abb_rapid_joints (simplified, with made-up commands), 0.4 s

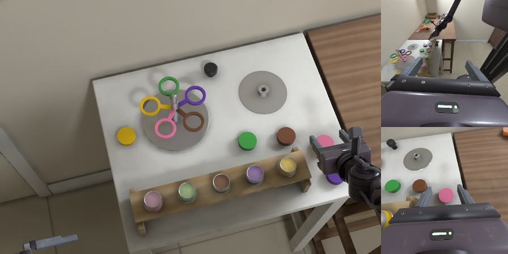R joints 89 104 -144 112 17 -28 -91, 391 -520 57, 71 -29 -64, -38 -92 0, 64. L joints 62 68 -66 107 -56 55 -152, 402 122 287, -27 -91 -32, -94 32 -12, 110. Torso joints 791. Base. Camera 150 45 1323, 33 -22 -92, -57 -82 0
T_ROB_R: MoveAbsJ [88.7,104.2,-143.8,112.3,16.9,-27.6,-90.9], v10, fine, tool0;
T_ROB_R: g_MoveTo 64.0;
T_ROB_L: MoveAbsJ [61.8,68.4,-66.1,106.8,-56.5,54.9,-151.9], v10, fine, tool0;
T_ROB_L: g_MoveTo 110.0;
Set_torso [791.0];
Set_base [0.0,0.0,0.0];

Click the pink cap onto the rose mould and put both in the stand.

T_ROB_R: MoveAbsJ [83.4,96.8,-145.6,107.8,23.7,-28.1,-86.5], v80, fine, tool0;
T_ROB_L: MoveAbsJ [61.8,68.3,-66.1,106.7,-56.5,54.8,-151.9], v10, fine, tool0;
Set_base [0.2,0.0,0.0];
